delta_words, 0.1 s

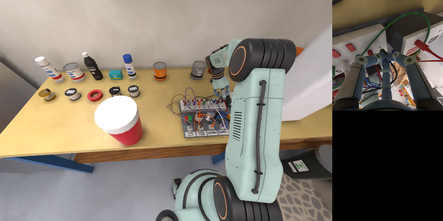R 376 539 482, 46 82 -32, 68 -57 -47, 4, tips 0 -14 146, 7 0 143, -9 0 144. Base. Head -5 55. Camera 639, 0 82 57, 100 0 0

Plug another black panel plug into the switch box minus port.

R down 6 tipaway 0 close 4t500504498i487497492m515497491
